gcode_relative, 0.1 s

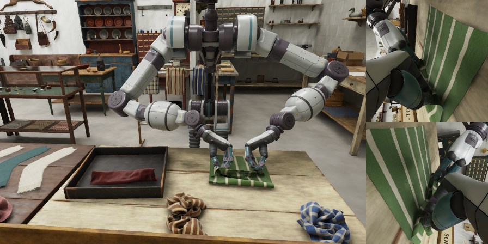R 582 62 837, 76 3 -65, -3 100 2, 0, tips 19 48 154, 25 65 155, 6 63 156. L 566 215 838, 76 -2 -64, 2 100 -1, 0, tips 20 -48 154, 26 -64 155, 6 -60 154. Base. Camera 1499 11 1402, -93 -11 -36, -11 99 -2

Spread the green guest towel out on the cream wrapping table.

T1 G91 G1 X-0.2 Y-0.5 Z-0.3
T2 G91 G1 X-0.4 Y0.1 Z-0.1 A0.1 B-0.2 C0.0 S0.0
